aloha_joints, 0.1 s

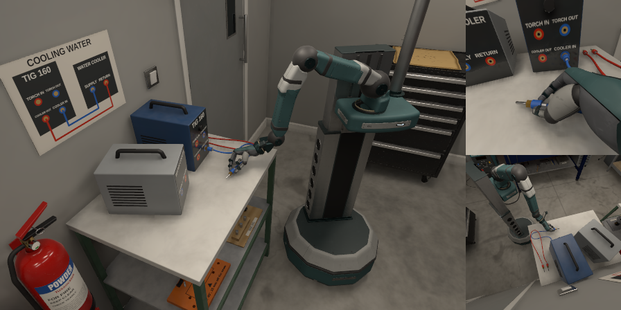R joints 84 61 109 -51 62, 156 -605 871, 58 -50 -64, -63 -77 3, 4, tips 15 33 123, 16 60 125, 6 44 66. Torso joints 720. Base. Camera 1210 -652 1725, -81 4 -59, 6 100 -3
[1.474, 1.067, 1.911, -0.888, 1.080, 0.04, 0.015, 0.033, 0.123, 0.016, 0.060, 0.125, 0.006, 0.044, 0.066, 0.720, 0.000, 0.000, 0.000]

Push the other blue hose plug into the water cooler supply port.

[1.462, 1.038, 1.910, -0.847, 1.150, 0.00, 0.020, 0.067, 0.107, 0.023, 0.026, 0.107, 0.006, 0.044, 0.065, 0.720, 0.000, 0.000, 0.000]
